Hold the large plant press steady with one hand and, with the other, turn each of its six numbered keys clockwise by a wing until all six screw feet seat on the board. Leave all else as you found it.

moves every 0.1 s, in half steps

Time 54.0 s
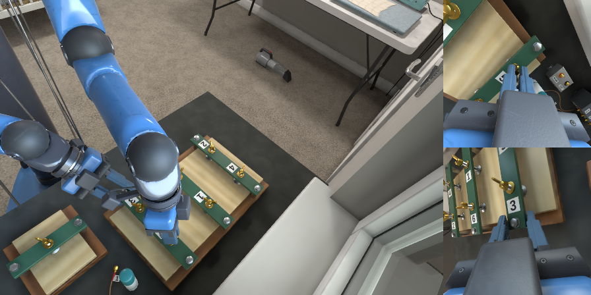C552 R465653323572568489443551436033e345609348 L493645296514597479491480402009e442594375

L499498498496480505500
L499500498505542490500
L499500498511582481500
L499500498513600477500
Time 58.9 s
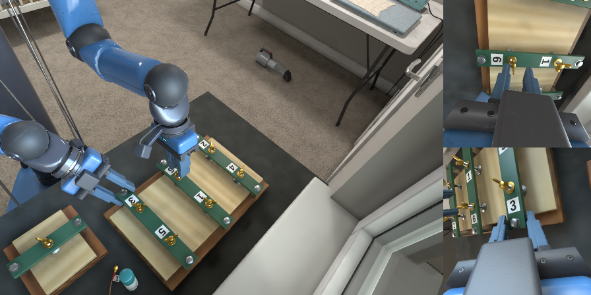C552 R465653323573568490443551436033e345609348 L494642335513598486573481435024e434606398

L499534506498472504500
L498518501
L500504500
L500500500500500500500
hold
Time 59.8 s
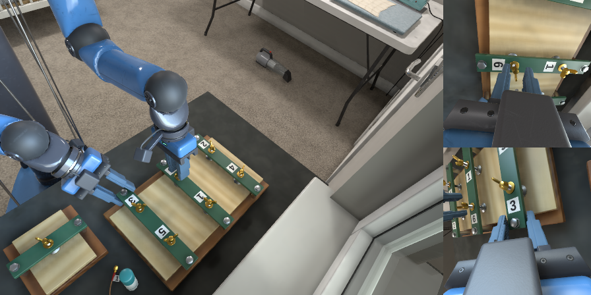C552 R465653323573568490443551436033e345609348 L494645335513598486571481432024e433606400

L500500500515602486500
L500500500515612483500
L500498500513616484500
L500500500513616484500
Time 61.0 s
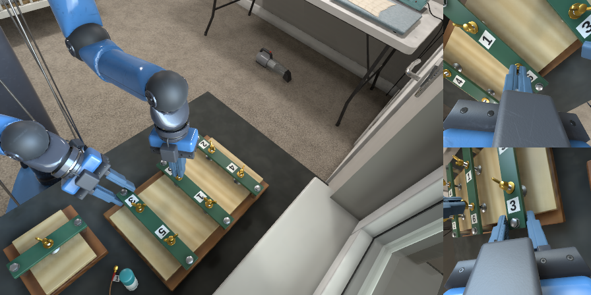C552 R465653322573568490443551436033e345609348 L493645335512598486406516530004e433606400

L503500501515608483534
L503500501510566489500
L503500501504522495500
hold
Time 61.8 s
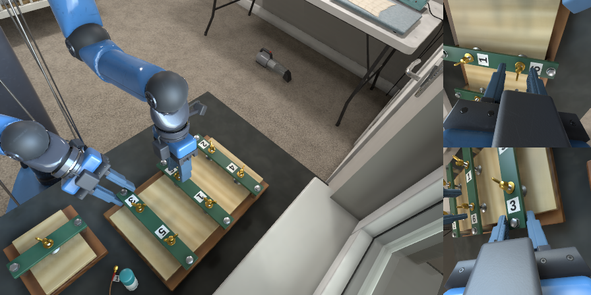C552 R465653322573568490443551436033e345609348 L494645335512598487433518572038e433606399

L500500500489408512500
L500500500485388514500
L500500500484384515500
L498500501485384517500
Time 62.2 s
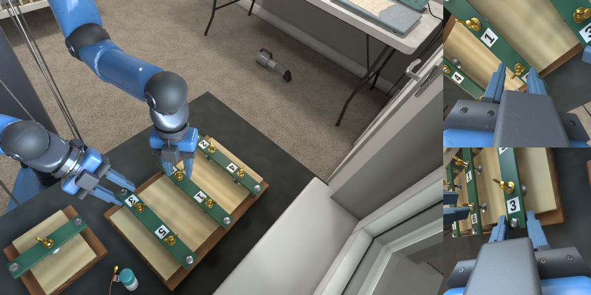C552 R465653322573568490443551436033e345609348 L494645335513598486401513502038e433606399

L500498500485384517500
L500498500487384516500
L500500500487384516500
L500500500484386515500
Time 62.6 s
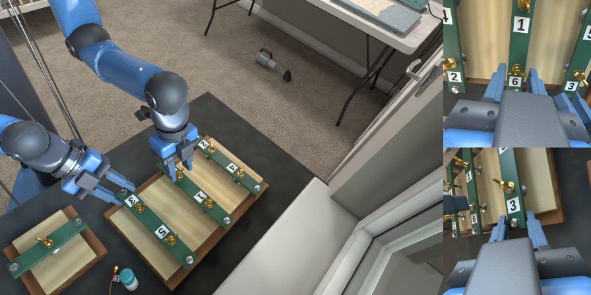C552 R465653322573568490443551436033e345609348 L494645335512598487435498424038e433606399

L500500500484386515462
L498500501487384516500
L500500500487386516500
L500498500487398513500
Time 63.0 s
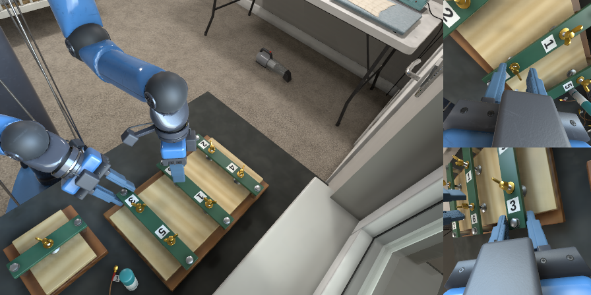C552 R465653322573568490443551436033e345609348 L494645335512598487517485403030e433606399

L500498500489422509500
L499498498497480502500
L499500498504542495500
L499500498510584489500
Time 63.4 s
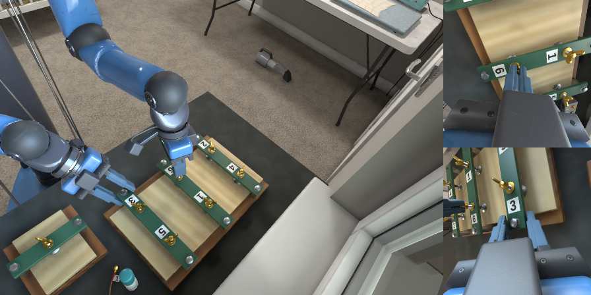C552 R465653322573568490443551436033e345609348 L494645335512598487535483408004e433606399

L499500498512604485500
L499500498513610484500
L500500500513612484500
L500500500513612484500
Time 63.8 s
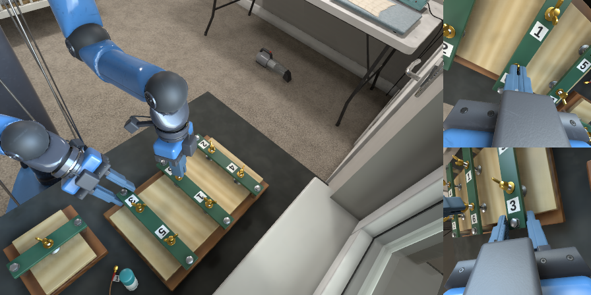C552 R465653322573568490443551436033e345609348 L494645335512598487455494411003e433606399

L500500500513610484500
L500500500512610485500
L500500500513612484500
L500500500515612483500
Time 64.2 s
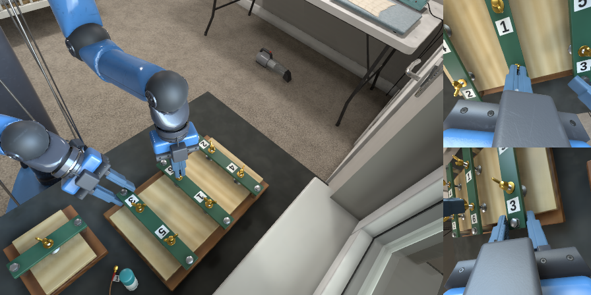C552 R465653322573568490443551436033e345609348 L494645335512598486404508474003e433606400

L500500500516608485500
L501500502515598486500
L503500501511586488500
L503500501508558490500
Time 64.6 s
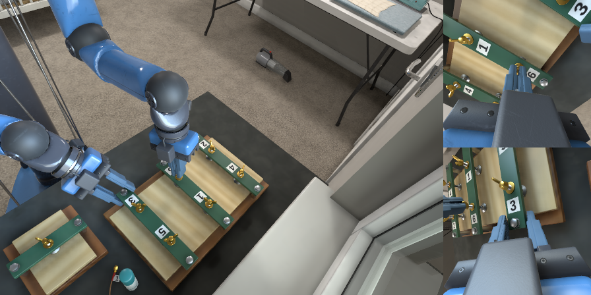C552 R465653322573568490443551436033e345609348 L493645335511598486413516547004e433606399

L503500501504530492500
L503500501503518493500
L503500501502516496500
L503500501502516496500
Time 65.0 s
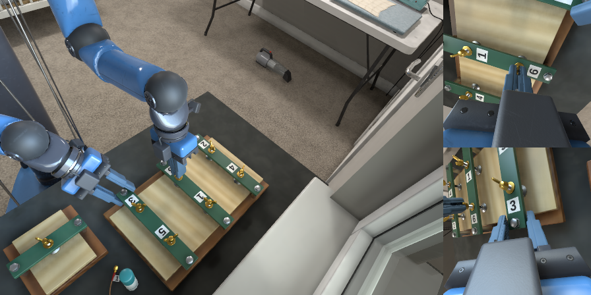C552 R465653322573568490443551436033e345609348 L493645335512598487423518562004e433606399

R500500500500500500500 L500500500500498500500
hold
hold
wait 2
R500500500500500500513 L500500500499502498540
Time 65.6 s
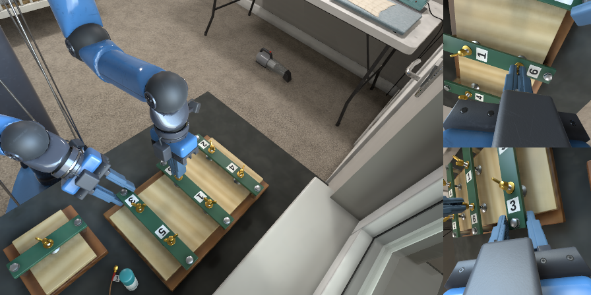C552 R465653322573568490443552436033e345609348 L493645335512598487422517560004e433606399

L500500500499502498540
L500500500500502500540
L500500500500502500540
L500500500500504500540
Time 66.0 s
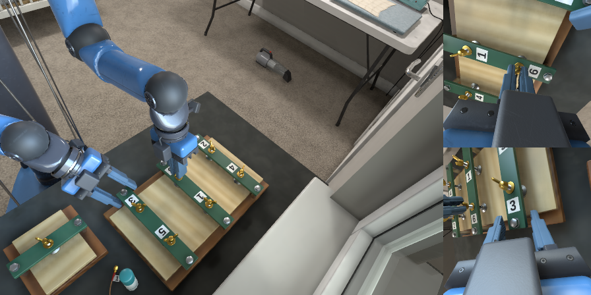C552 R465653322573568490443552436046e345609348 L493645335512598487422517560016e433606399

L500500500500502500532
hold
hold
hold
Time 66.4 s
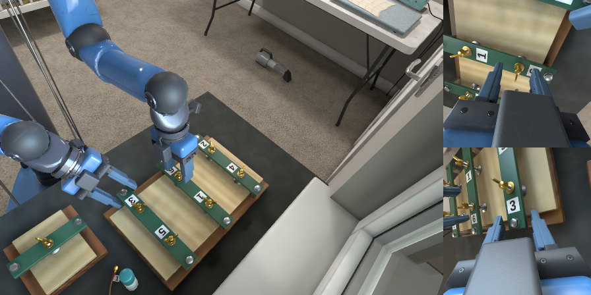C552 R465653322573568490443552436046e345609348 L493645335512598487423517561048e433606399

hold
R498498501 L500496500
R483484504 L500476500495500496500
R466464506500500500512 L500448500489500490510
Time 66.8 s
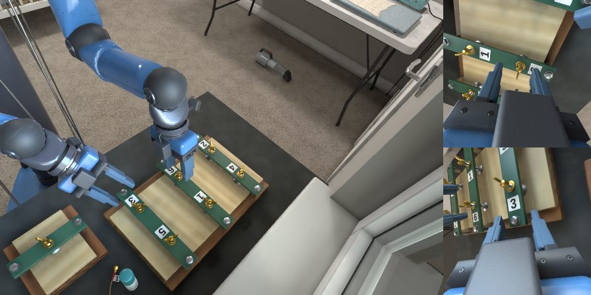C552 R462651323573568490443552436046e343609349 L494642335514598484423521561048e433606400

R448440508500500507500 L492422510482492483500
R439422509502500513527 L482408519472484480525
R446416509504500517500 L471416529466478481500
R458424509503498519521 L466434536465476483532
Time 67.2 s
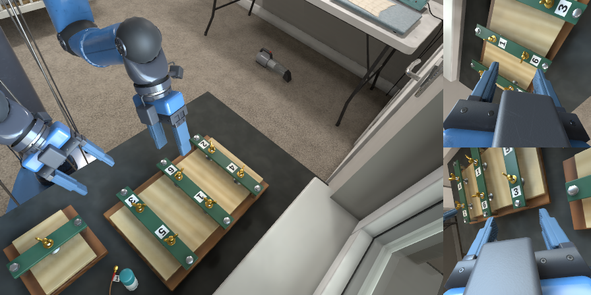C552 R450634325566575491438547437078e337610350 L489623340530589467421543544068e425609408

R473442506504498517500 L471454533471478488500
R483460504503500512500 L479470523478484493500
R491478501 L490484511488492496500
R497494499499500503500
